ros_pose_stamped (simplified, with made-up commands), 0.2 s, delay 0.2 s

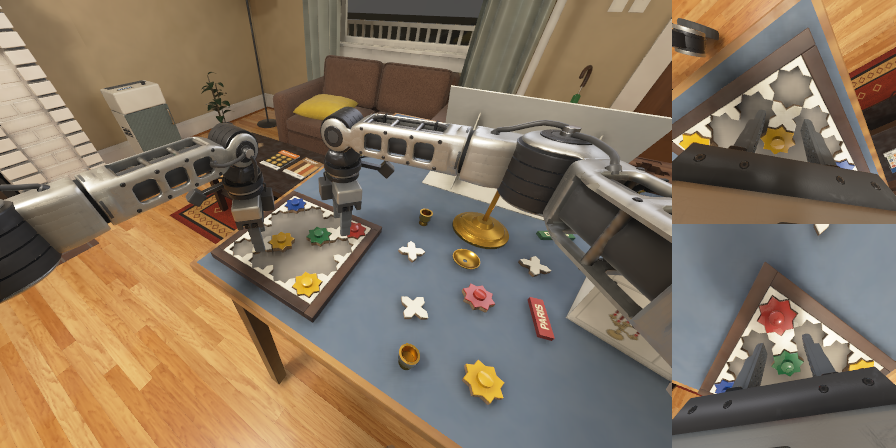R 542 -105 58, 0 0 -100, -100 -6 0, 50. L 541 77 45, 0 0 -100, 100 3 0, 50. Base. Camera 122 -15 440, 73 -13 -67, -18 -98 0
right_pose: {position: {x: 0.5416, y: -0.1049, z: 0.0582}, orientation: {x: -0.729, y: 0.685, z: -0.001, w: 0.001}}
right_gripper: {position: 0.0504}
left_pose: {position: {x: 0.5408, y: 0.0769, z: 0.0450}, orientation: {x: 0.697, y: 0.717, z: -0.001, w: 0.001}}
left_gripper: {position: 0.0502}
base: {forward: 0.0000, left: 0.0000, turn_left: 0.000}

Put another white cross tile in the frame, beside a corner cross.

right_pose: {position: {x: 0.5033, y: -0.1851, z: 0.0823}, orientation: {x: -0.798, y: 0.603, z: 0.001, w: 0.000}}
right_gripper: {position: 0.0554}
left_pose: {position: {x: 0.5414, y: 0.0763, z: 0.0786}, orientation: {x: 0.697, y: 0.717, z: -0.001, w: 0.001}}
